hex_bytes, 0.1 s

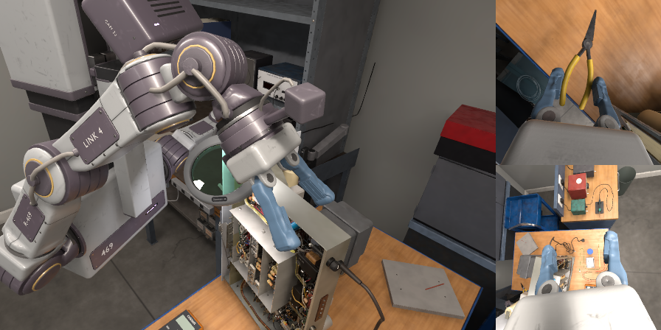R 70 211 248, 58 71 -40, -57 0 -82, 72. L 221 727 880, 58 81 -12, -21 0 -98, 43. Base. Camera 841, 3 53 85, 100 -5 0

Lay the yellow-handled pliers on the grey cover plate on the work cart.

8008008008008008000008008008008008008008B488E8177E8
